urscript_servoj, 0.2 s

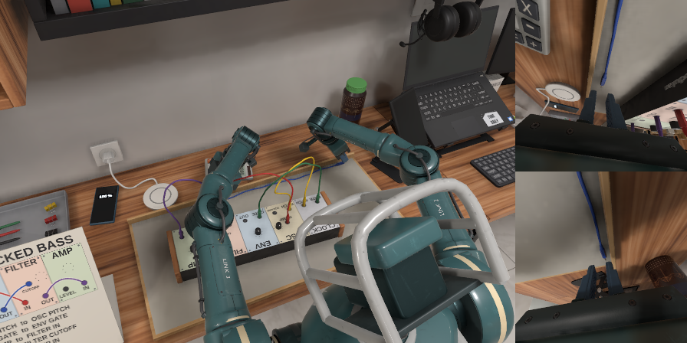R joints 102 17 -112 50 -97 96 -65, 626 -280 67, 5 -51 -86, 100 9 1, 18. L joints 102 0 -118 40 -87 104 -52, 598 167 68, -5 56 -82, -100 -8 0, 18. Torso joints 191. Base. Camera -149 272 919, 66 -22 -71, -32 -95 0
servoj([1.7834, 0.3029, -1.9619, 0.8770, -1.6979, 1.6800, -1.1402]) # right
rq_move(212) # right
servoj([1.7805, -0.0055, -2.0579, 0.7043, -1.5213, 1.8211, -0.9019]) # left
rq_move(212) # left
set_torso([0.191])
set_base([0.000, 0.000, 0.0000])

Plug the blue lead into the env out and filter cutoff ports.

servoj([1.7708, 0.3280, -1.9690, 0.9105, -1.7110, 1.6485, -1.1455]) # right
servoj([1.7801, -0.0057, -2.0580, 0.7035, -1.5214, 1.8210, -0.9024]) # left
set_base([0.000, 0.000, 0.0001])
